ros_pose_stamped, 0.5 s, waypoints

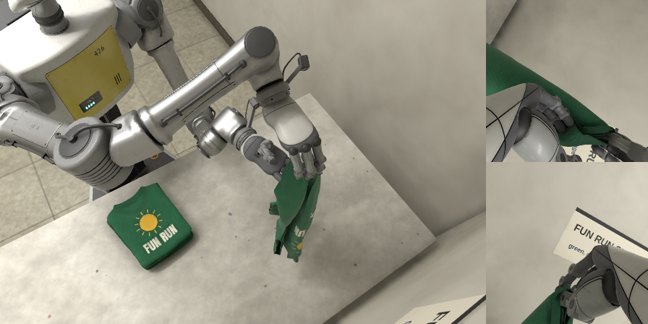R 758 39 554, 45 -9 -89, 74 -52 43, 0, tips 20 55 130, 28 64 137, 6 57 135, -11 53 132. L 709 39 489, 52 -50 69, -84 -17 52, 43, tips 14 -21 134, 25 -80 135, 6 -80 135, -11 -81 131. Base. Camera 817 -301 1165, -25 39 -89, 81 58 3
right_pose: {position: {x: 0.7582, y: 0.0394, z: 0.5539}, orientation: {x: 0.852, y: 0.468, z: 0.178, w: 0.153}}
right_gripper: {position: 0.0000}
right_thumb: {thumb_x: 0.0197, thumb_y: 0.0550, thumb_z: 0.1296}
right_index: {index_x: 0.0284, index_y: 0.0640, index_z: 0.1368}
right_middle: {middle_x: 0.0058, middle_y: 0.0568, middle_z: 0.1346}
right_ring: {ring_x: -0.0111, ring_y: 0.0526, ring_z: 0.1315}
left_pose: {position: {x: 0.7087, y: 0.0392, z: 0.4888}, orientation: {x: 0.394, y: 0.005, z: 0.654, w: 0.645}}
left_gripper: {position: 0.0428}
left_thumb: {thumb_x: 0.0138, thumb_y: -0.0212, thumb_z: 0.1339}
left_index: {index_x: 0.0247, index_y: -0.0799, index_z: 0.1351}
left_middle: {middle_x: 0.0065, middle_y: -0.0804, middle_z: 0.1351}
left_ring: {ring_x: -0.0109, ring_y: -0.0813, ring_z: 0.1313}
base: {forward: 0.0000, left: 0.0000, turn_left: 0.000}

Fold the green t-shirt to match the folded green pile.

right_pose: {position: {x: 0.7581, y: 0.0393, z: 0.5541}, orientation: {x: 0.852, y: 0.468, z: 0.178, w: 0.153}}
right_thumb: {thumb_x: 0.0227, thumb_y: 0.0808, thumb_z: 0.1144}
right_index: {index_x: 0.0198, index_y: 0.0358, index_z: 0.1231}
right_middle: {middle_x: 0.0056, middle_y: 0.0472, middle_z: 0.1291}
right_ring: {ring_x: -0.0111, ring_y: 0.0525, ring_z: 0.1315}
left_pose: {position: {x: 0.7101, y: 0.0377, z: 0.4909}, orientation: {x: 0.427, y: 0.040, z: 0.651, w: 0.626}}
left_gripper: {position: 0.0426}
left_thumb: {thumb_x: 0.0139, thumb_y: -0.0210, thumb_z: 0.1339}
left_index: {index_x: 0.0247, index_y: -0.0801, index_z: 0.1347}
left_middle: {middle_x: 0.0065, middle_y: -0.0807, middle_z: 0.1352}
left_ring: {ring_x: -0.0110, ring_y: -0.0812, ring_z: 0.1312}
